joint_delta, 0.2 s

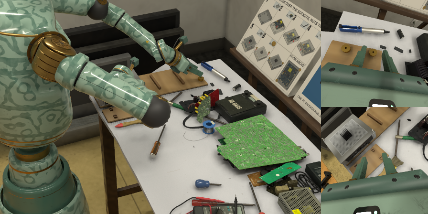R joints 68 37 -99 127 33 -61 -107, 395 -3 118, 44 57 -69, 79 -61 1, 40. L joints 82 10 -119 50 35 -37 -74, 727 121 61, 79 -4 -61, -5 -100 0, 42. Torso joints 319. Base. Camera -199 -1526 1159, 35 75 -56, 91 -42 0

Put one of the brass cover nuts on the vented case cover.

L489466491423522546458500 B500500500
